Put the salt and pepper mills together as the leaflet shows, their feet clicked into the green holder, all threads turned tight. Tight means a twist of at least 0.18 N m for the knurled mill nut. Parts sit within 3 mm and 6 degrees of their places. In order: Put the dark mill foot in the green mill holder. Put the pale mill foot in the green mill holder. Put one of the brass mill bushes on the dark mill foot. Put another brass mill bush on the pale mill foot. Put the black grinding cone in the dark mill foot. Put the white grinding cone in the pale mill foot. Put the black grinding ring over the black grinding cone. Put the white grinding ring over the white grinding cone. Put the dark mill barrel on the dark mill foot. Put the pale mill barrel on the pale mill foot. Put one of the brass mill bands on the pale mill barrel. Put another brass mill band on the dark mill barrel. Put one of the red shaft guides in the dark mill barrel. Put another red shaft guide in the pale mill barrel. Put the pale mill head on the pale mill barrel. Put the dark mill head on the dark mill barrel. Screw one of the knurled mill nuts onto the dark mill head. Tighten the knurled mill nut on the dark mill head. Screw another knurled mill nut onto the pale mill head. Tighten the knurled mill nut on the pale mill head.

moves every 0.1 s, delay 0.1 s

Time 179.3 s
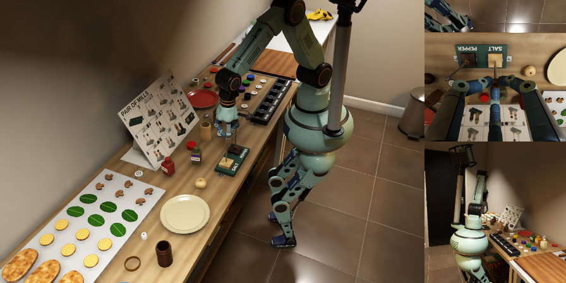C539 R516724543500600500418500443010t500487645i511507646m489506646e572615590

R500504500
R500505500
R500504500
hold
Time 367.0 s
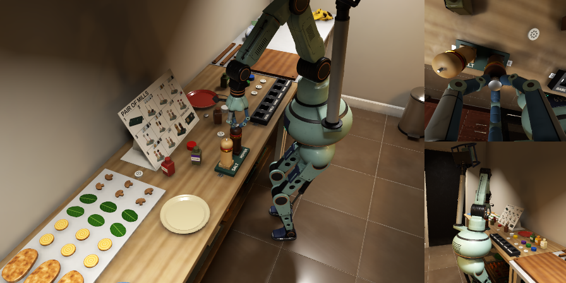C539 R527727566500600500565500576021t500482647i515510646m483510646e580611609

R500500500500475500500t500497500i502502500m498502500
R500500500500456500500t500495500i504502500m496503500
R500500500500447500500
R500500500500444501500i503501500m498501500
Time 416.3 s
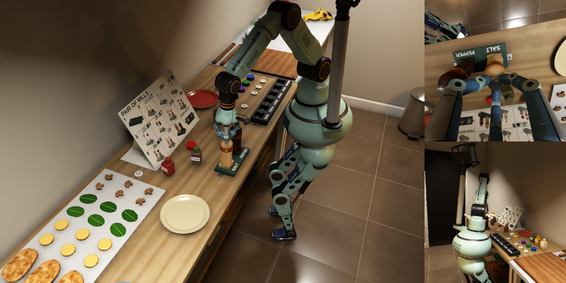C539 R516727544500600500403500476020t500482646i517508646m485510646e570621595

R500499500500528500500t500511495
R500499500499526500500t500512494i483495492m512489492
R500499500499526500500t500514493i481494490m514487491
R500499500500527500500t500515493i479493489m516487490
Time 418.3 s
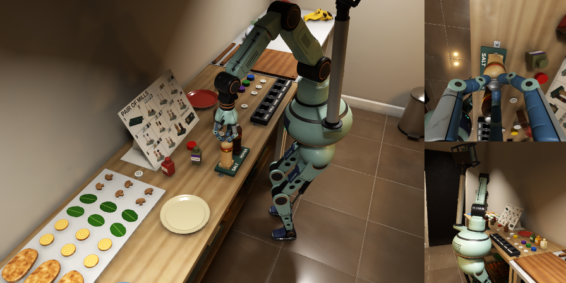C539 R516727543500600500434500575019t500482646i516505645m485511646e570621595

Rt501515492i477502489m513478488
Rt501514493i478500489m514480488
R500499501t500507497i490498496m507490496
Rt500499500i501500500m500501500
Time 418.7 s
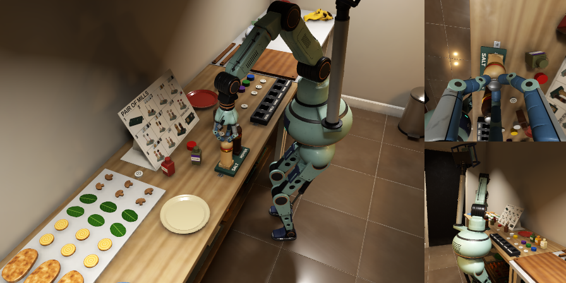C539 R516727543500600500434500575019t500482646i515505645m485511646e570621595

R501498501t500498500i502501500m498501500
R501497501t500496500i503503500m496502500
R500491500t500489500i509509500m489505500
R500484500t500474500i522517500m479511500
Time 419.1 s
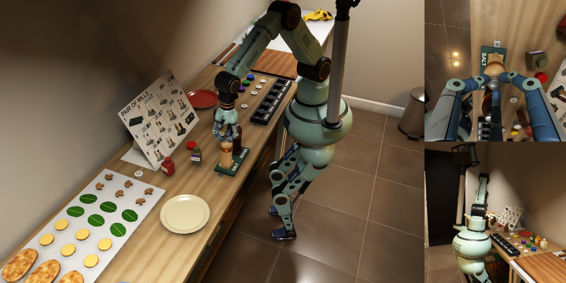C539 R516726544500600500434500576026t500478646i519507646m483512646e571621595

R501477503t500467500i530521500m471515500
R502472506t500468500i530519500m470516500
R503468510i519512500
R505469514
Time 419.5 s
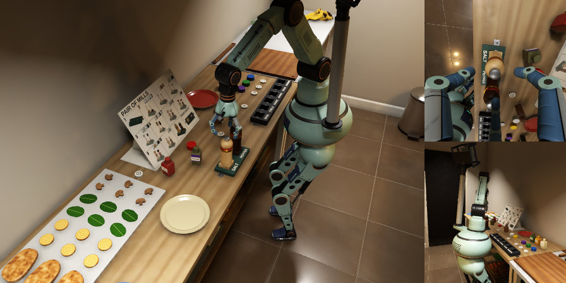C539 R516715545500600500435500576096t500443647i549528647m453528647e575616600

R506472517500500500500
R507475520m498500500
R507479519
R505484515
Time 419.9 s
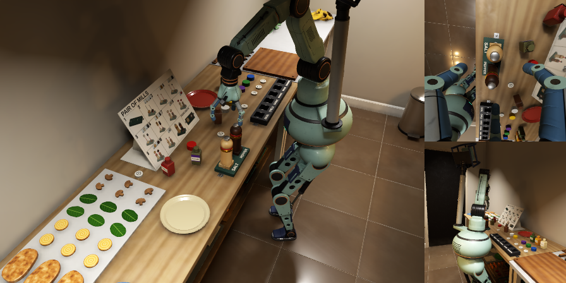C539 R519703553500600500435500576109t500437647i554531647m446532647e582610607

R503491509
hold
hold
hold
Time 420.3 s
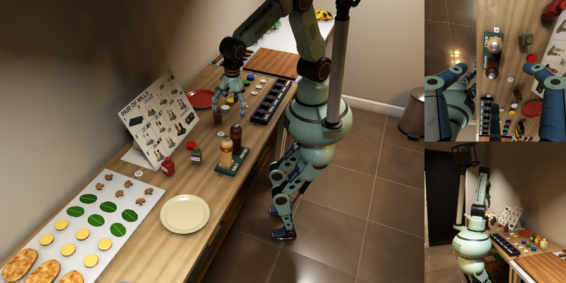C539 R520700557500600500435500576109t500437647i554531647m445531647e583609609

hold
hold
hold
hold
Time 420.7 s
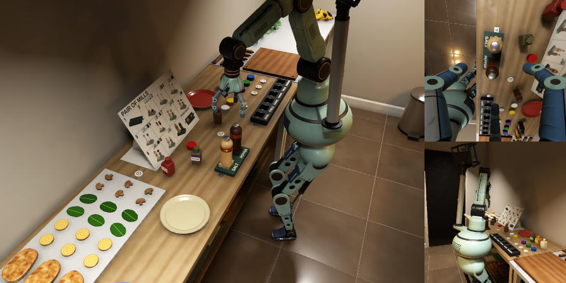C539 R520700557500600500435500576109t500437647i554531647m445531647e583609609

hold
hold
hold
hold
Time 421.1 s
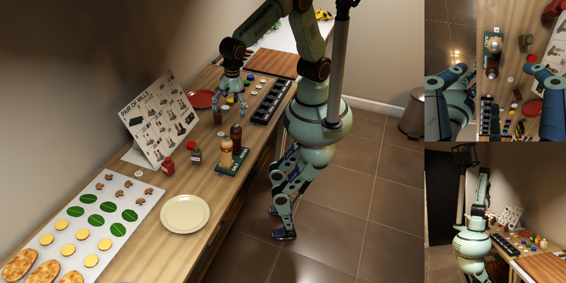C539 R520700557500600500435500576109t500437647i554531647m445531647e583609609

done
